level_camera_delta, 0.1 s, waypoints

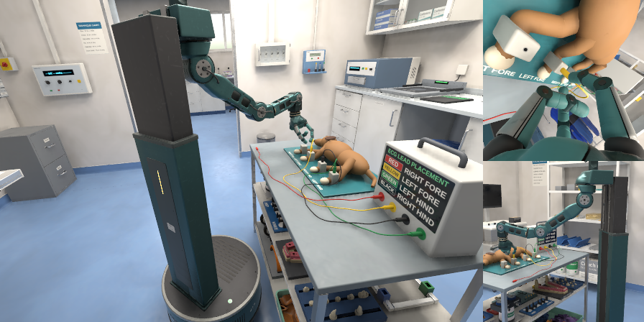R 328 413 1113, 32 70 -64, 28 -71 -65, 28, tips 0 30 107, 16 9 152, -16 9 152. Base. Camera 518, -2 42 91, 100 5 0

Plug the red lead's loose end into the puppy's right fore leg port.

R490490530517504505499t500500500i500500500m500500500 B500500500
